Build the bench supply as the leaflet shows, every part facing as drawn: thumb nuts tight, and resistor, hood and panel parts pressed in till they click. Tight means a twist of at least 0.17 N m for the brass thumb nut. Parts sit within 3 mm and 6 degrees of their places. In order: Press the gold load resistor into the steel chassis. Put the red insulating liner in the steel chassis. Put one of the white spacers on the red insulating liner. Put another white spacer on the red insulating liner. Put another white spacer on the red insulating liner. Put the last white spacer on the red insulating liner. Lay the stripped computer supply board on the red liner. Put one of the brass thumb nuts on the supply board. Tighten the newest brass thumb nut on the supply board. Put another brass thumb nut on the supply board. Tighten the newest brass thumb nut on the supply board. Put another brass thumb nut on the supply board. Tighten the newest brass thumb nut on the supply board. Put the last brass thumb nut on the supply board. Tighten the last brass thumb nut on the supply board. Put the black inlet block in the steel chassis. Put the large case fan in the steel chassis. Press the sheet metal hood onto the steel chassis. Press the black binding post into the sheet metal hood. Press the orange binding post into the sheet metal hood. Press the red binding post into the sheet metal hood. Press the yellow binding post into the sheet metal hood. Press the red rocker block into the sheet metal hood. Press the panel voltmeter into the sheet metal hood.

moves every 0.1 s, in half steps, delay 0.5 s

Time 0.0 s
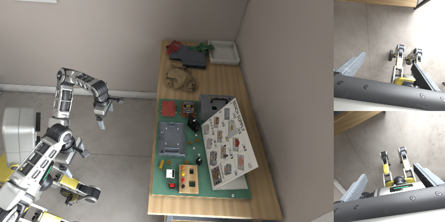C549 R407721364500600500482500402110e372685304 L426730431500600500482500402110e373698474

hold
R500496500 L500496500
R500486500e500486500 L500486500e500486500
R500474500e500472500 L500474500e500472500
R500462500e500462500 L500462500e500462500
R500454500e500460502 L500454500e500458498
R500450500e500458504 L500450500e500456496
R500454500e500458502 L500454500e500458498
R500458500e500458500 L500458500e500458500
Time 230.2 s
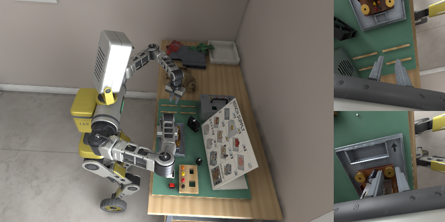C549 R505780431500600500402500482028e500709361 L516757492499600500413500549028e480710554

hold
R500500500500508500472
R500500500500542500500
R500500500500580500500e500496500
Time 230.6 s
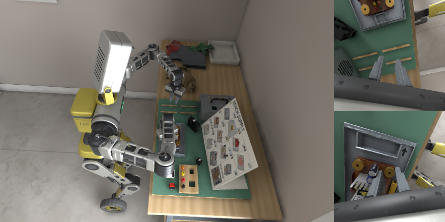C549 R505780431500600500410500455028e500710361 L516757492499600500413500549028e480710554

R500500500500598500500
R500500500500468500500
hold
hold
hold
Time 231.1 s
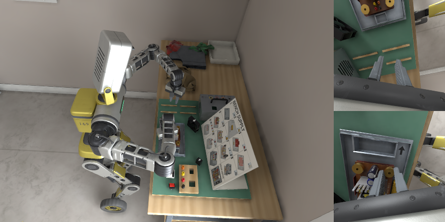C549 R505780431500600500401500484022e500709361 L516757492499600500413500549028e480710554

hold
R500500500500540500500
R500500500500580500500
R500500500500598500500
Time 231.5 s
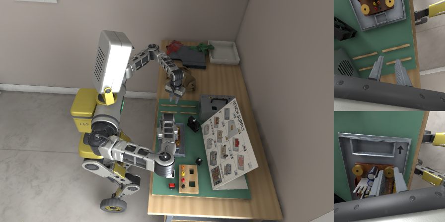C549 R505780431500600500405500470021e500709361 L516757492499600500413500549028e480710554

R500500500500600500500
R500500500500600500500
R500500500500594500500
R500500500500560500500
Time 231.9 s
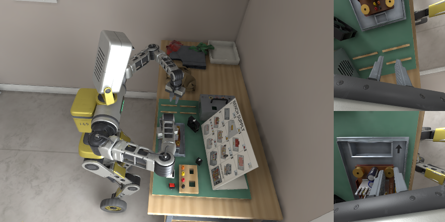C549 R505780431500600500400500498021e500710361 L516757492499600500413500549028e480710554

R500500500500524500500
hold
R500500500500504500500
hold
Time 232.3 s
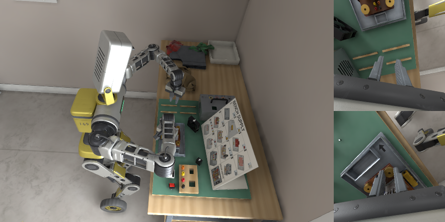C549 R505780431500600500423500563021e500711361 L516757492499600500413500549028e480710554

hold
R500500500500502500510
R500500500500502500507
hold
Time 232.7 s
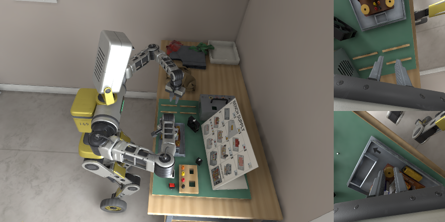C549 R505780431500600500429500571022e500711360 L516757492499600500413500549028e480710554

hold
R500498500 L500500502
R500486500 L501500512
R500468500 L501500528
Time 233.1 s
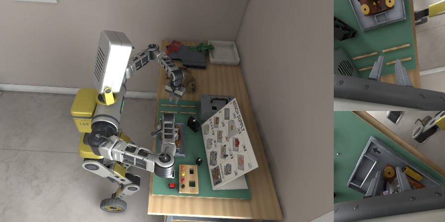C549 R505780431500600500430500571030e500711360 L516757492499600500413500549028e480710554

R500438500 L501500554
R504414498500500500503 L503500579
R521414486 L503500597
R545432472500500500504 L504500605
R570472456e486484475 L505500601
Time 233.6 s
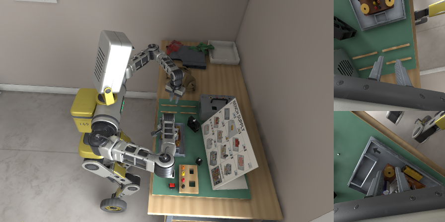C549 R505778431500600500430500571029e499709360 L516757493499600500413500549028e478710555

R588510444500500500504 L504500589
R596528439500502500500 L502500564
R598530437500502500504 L500500538
R598528439 L500500518
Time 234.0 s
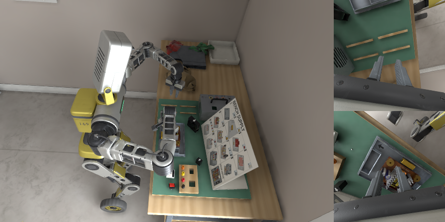C549 R508762429500600500430500571034e497702357 L516757511499600500413500549028e465711564

R596528441498500498503
R588532444
R577534451
R551534469
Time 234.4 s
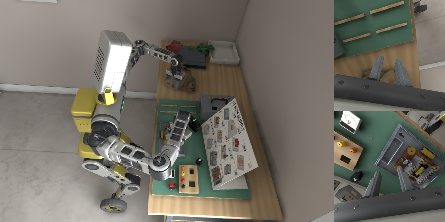C549 R527763417500600500431499572042e495704352 L517757528499600500413500549028e457712567

R523530486
R506518499
R502506502
hold
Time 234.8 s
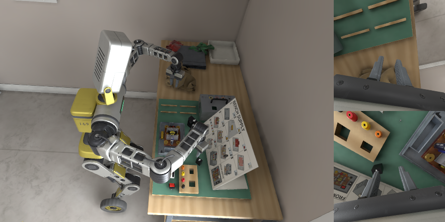C549 R547769405500600500431500572045e497709354 L517757529499600500413500549028e456712567

hold
R500514500
R500528502
R500534502
